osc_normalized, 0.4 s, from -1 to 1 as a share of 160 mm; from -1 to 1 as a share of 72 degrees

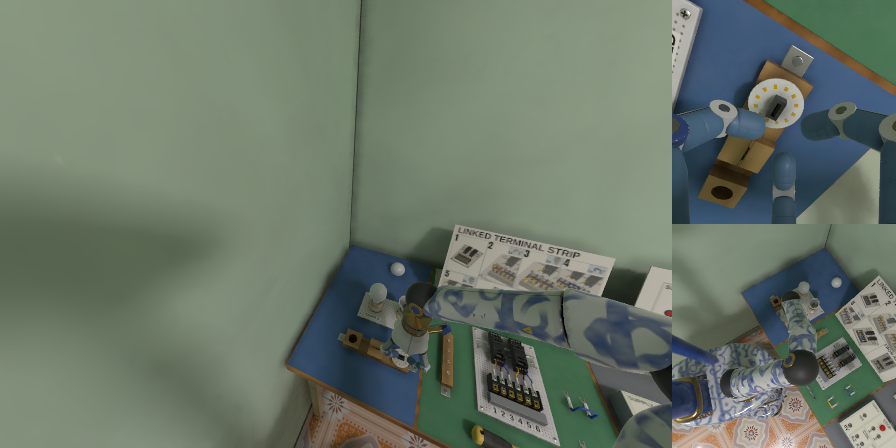R 348 236 63, 0 -1 -100, -97 -26 0, 28, tips 0 -23 133, 19 11 133, -19 11 133. Base. Camera 8 205 724, 63 50 -59, 62 -78 0

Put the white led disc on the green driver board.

[0.016, 0.013, -0.089, 0.005, 0.005, 0.004, 0.61, 0.000, 0.007, 0.000, 0.000, 0.000, 0.000, 0.000, 0.000, 0.000, 0.000, 0.000, 0.000]
